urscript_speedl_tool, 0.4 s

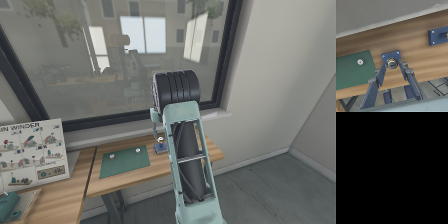R -43 487 593, 1 100 0, 94 -1 33, 46. Base. Camera 592, 0 48 88, 100 0 0

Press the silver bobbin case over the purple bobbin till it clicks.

speedl(in_tool([-0.003, -0.001, -0.115, 0.00, 0.00, 0.00]), a=5)
rq_move(171)
set_base([0.000, 0.000, 0.000])
